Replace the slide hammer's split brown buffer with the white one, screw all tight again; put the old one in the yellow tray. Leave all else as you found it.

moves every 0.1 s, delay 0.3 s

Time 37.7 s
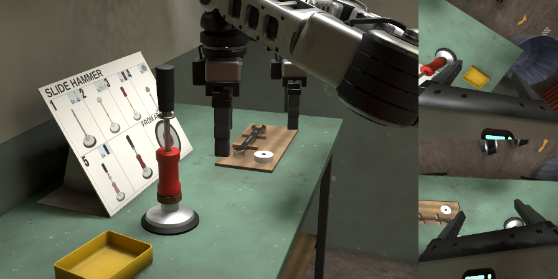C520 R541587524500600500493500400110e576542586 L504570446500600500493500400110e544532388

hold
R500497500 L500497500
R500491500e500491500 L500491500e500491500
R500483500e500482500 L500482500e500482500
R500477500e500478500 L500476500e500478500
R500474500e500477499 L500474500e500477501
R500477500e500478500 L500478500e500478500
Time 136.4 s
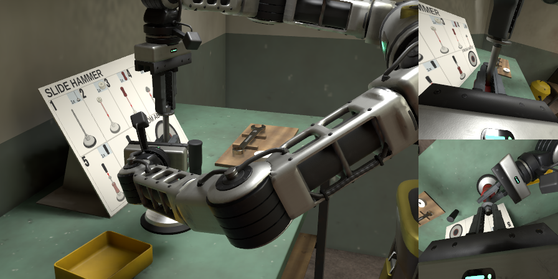C520 R478575504500600500460500408018e529531553 L479593512516502599599500484012e510574401

R498498500500451500500
R498498500500470500500
R498499500500490500500
hold
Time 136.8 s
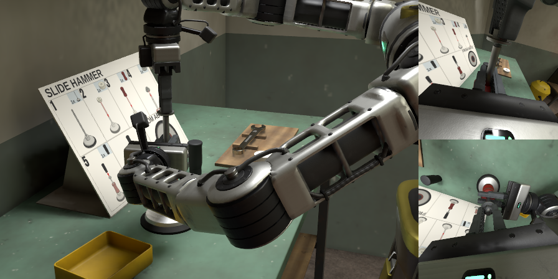C520 R478575505500600500529500404018e529531553 L479593512516502599599500484012e510574401

hold
R498499500500500500523
hold
hold
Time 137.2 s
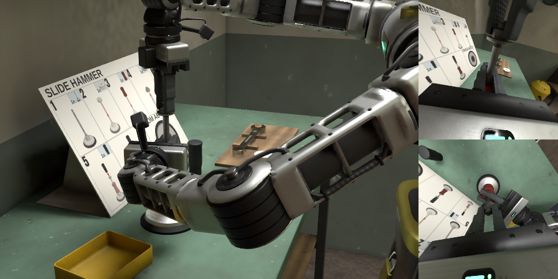C520 R478575505500600500554500416018e529532553 L479593512516502599599500484012e510574401

hold
R499502500500504500500
R499502500500521500500
R499502501500540500500
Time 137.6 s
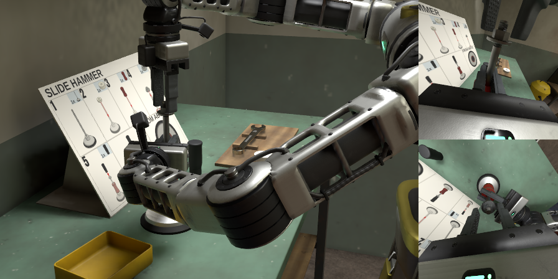C520 R477575505500600500554500416041e529531553 L479593512516502599599500484012e510574401

R499502501500548500500
R499502500500550500500e501495500
R499502500499550500500
R499501500499550500500
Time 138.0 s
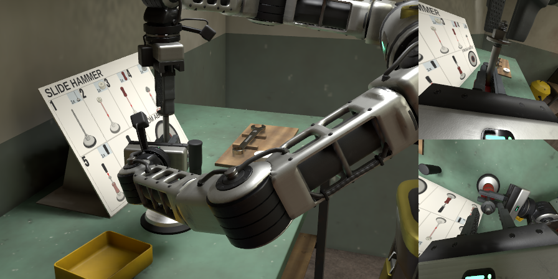C520 R477575505499600500515500401041e529531553 L479593512516502599599500484012e510574401

R499501501500550499500
R498501500500549499500
R498501500500549500500
R499501500500550500500
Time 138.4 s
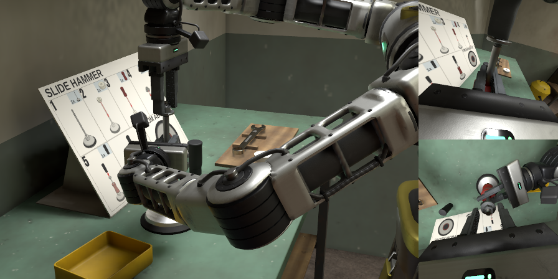C520 R478575505499600500451500413041e530530554 L479593512516502599599500484012e510574401

R499501500500550500500
R499501500500549500500
R499501500500549500500
R498501501500550500500
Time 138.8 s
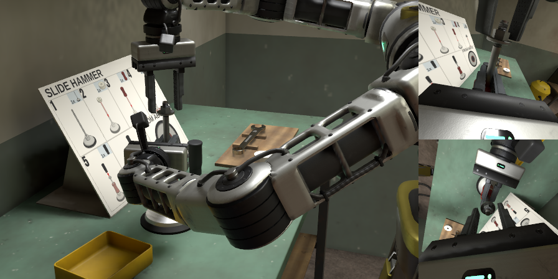C520 R478576504500600500402500480041e530529553 L479593512516502599599500484012e510574401

R498500501500550500500
R499500500499549500500
R499501500500549500500
R499501501500550500500
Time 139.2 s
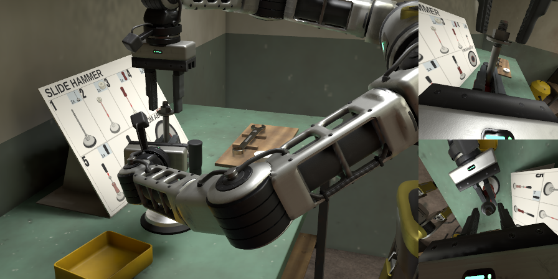C520 R477576505500600501416500554041e530528553 L479593512516502599599500484012e510574401

R499501500500550500500
R499501500500550500500
R498501500500549500500
R498501500500546500500
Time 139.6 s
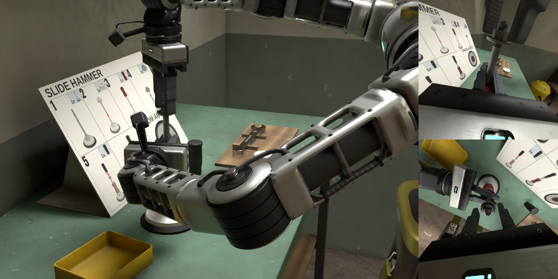C520 R478575505500600500476500597041e530527553 L479593512516502599599500484012e510574401

R499501500500529499500
hold
R499500500500501500500
hold
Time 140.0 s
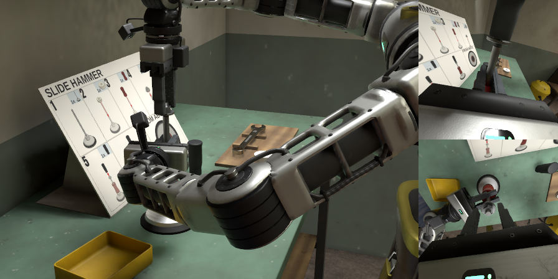C520 R477576505500600500539500592041e530526553 L479593512516502599599500484012e510574401

R498501501
R498501501500500500467
hold
hold
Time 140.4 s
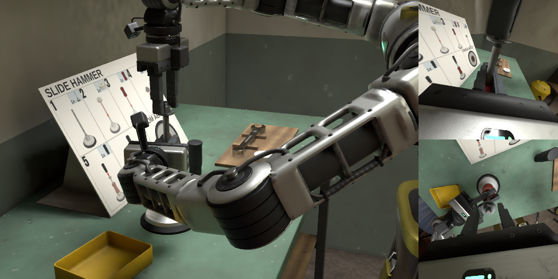C520 R478575504500600500547500588041e530526553 L479593512516502599599500484012e510574401

R499501500
R499501500500496500500
R499500500500478500500
R499500500500459499500
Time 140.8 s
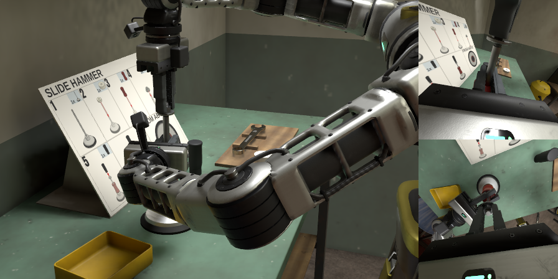C520 R477575505500600500547500588018e530526553 L479593512516502599599500484012e510574401

R499499500500451499500
R499499500500449500500
R499498500500449500500
R499498500500449500500
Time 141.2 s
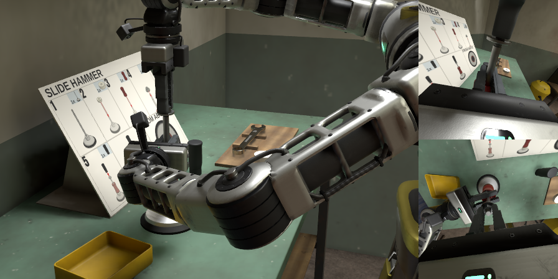C520 R477575505500600500516500599018e530527553 L479593512516502599599500484012e510574401

R499498501500449500500
R499498501500449500500
R499498501500450500500
R499498501500450500500
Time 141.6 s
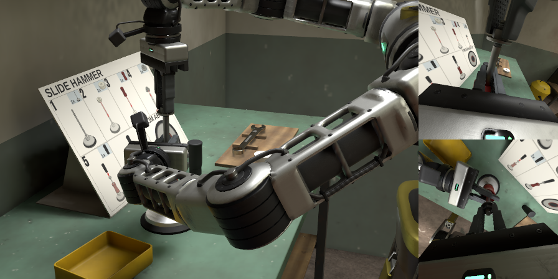C520 R477575504500600500442500581018e530528553 L479593512516502599599500484012e510574401

R499498501500449500500
R499498501500449500500
R498498501500449500500
R498498501500449500500
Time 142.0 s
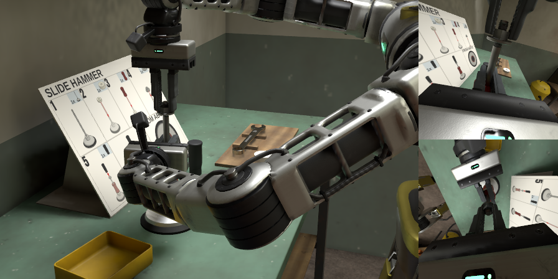C520 R478575504500600500400500508018e530530553 L479593512516502599599500484012e510574401

R498498501500449500500
R498498501500449500500
R498498501500450500500
R498498501500453500500
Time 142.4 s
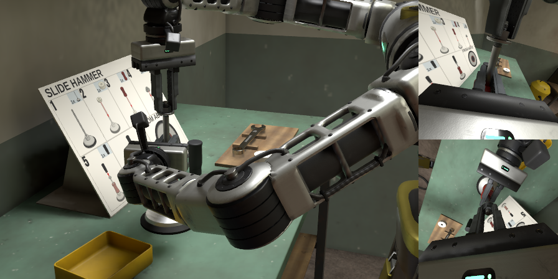C520 R478575504500600500418500443018e530530553 L479593512516502599599500484012e510574401

R498498500500471501500
R498501500500490500500
hold
hold
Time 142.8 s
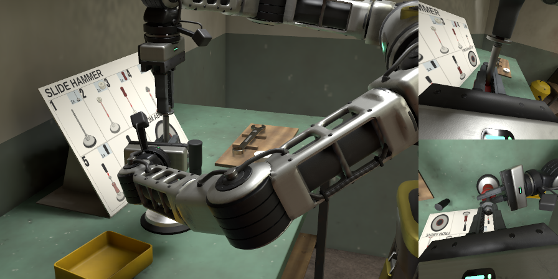C520 R478574505500600500485500401018e529531553 L479593512516502599599500484012e510574401

R499499500 L499509498498500500540
R499495500 L499505498498500500540
R500487501500501500500 L498502498498499500540
R502480504500502501500 L499498499499500500529
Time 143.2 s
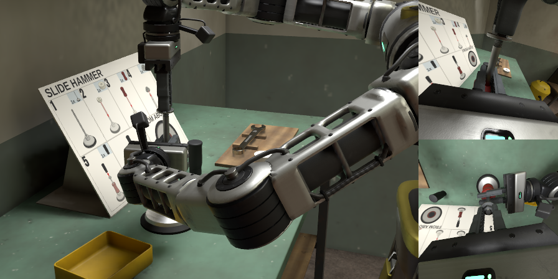C520 R478574505500600500488500401018e529531553 L479593512516502599599500484012e510574401

R508478514500507501500
R516483525501513500500e512488525
R523494533500519499500 L500502501499500500500
R527507538500525499500 L500505500497500501500
